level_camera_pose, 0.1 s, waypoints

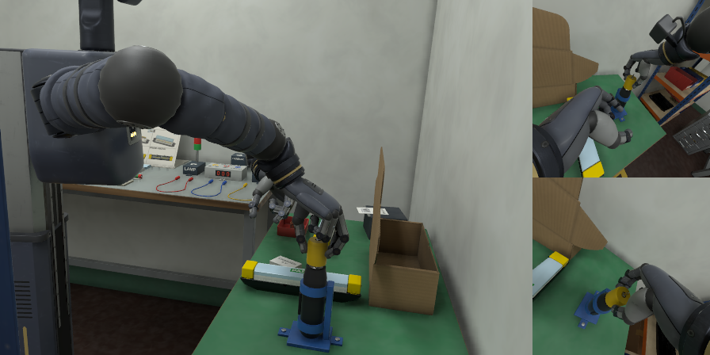R 110 329 798, 1 100 0, 97 0 -24, 29, tips 14 24 124, 23 68 125, 8 68 125, -10 43 56, -22 42 51. L 15 319 941, -35 58 -74, -90 0 43, 24, tips 15 -20 124, 15 -74 126, 6 -43 74, -10 -40 66, -21 -39 59. Base. Camera 516, 1 24 97, 100 -5 0
R528582450501600500597500476029t500500500i500500500m500500500r500500500l500500500 L504580485465558426410500543024t500500500i500500500m500500500r500500500l500500500 B500500500

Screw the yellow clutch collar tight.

R528583450500600500582500443014t504524492i498484495m500490496r500499500l501500500 L504580485466558426409500542024t500499500m500500501
